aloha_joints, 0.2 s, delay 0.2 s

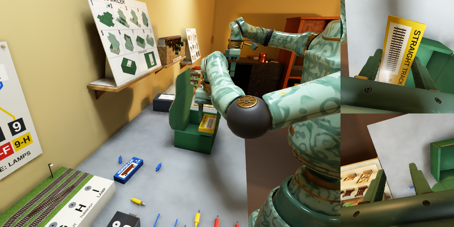R joints 103 61 -82 122 141 -122 104, 404 -263 250, -1 1 -100, 0 100 1, 44. L joints 76 24 -70 103 120 -131 30, 457 87 137, -1 1 -100, 100 0 -1, 53. Torso joints 312. Base. Camera 388 749 465, 29 -86 -42, -95 -33 1
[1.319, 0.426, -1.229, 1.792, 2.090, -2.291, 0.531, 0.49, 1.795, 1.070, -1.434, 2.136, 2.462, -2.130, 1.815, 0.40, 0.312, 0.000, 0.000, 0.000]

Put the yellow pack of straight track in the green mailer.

[1.301, 0.152, -1.195, 1.452, 1.935, -2.266, 0.393, 0.40, 1.791, 1.070, -1.433, 2.136, 2.458, -2.127, 1.813, 0.40, 0.313, 0.000, 0.000, 0.000]
